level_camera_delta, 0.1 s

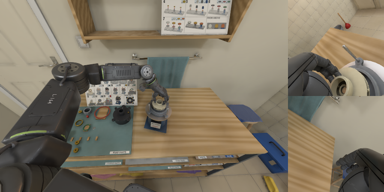R 478 227 146, 0 100 0, 31 0 95, 81, tips 13 -10 103, 18 89 104, 3 90 105, -11 90 102, -24 88 86. L 90 405 398, -2 100 1, -97 -2 23, 33, tips 14 -17 105, 20 -63 105, 5 -62 105, -8 -36 47, -18 -35 43. Base. Head 18 42. Camera 610, 0 67 74, 100 0 0

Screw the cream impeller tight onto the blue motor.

R501500500 L501500499498562498485t498486497i499507499m501508498r500500500l500500500 B500500500
